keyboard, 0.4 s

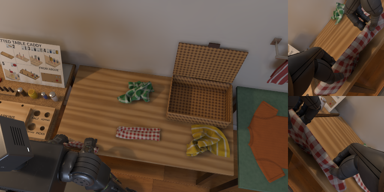R -297 1335 354, 0 100 0, -6 0 100, 1, tips 13 30 104, 17 43 105, 4 43 105, -10 39 102, -23 62 92. L -435 1335 369, 0 100 0, -42 0 -91, 3, tips 13 -25 105, 18 -42 105, 3 -39 105, -11 -41 103, -23 -40 92. Base. Camera 1420, 1 89 45, 100 -1 0

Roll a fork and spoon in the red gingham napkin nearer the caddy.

R> f2 w1 x1 L> f2 w2 x3
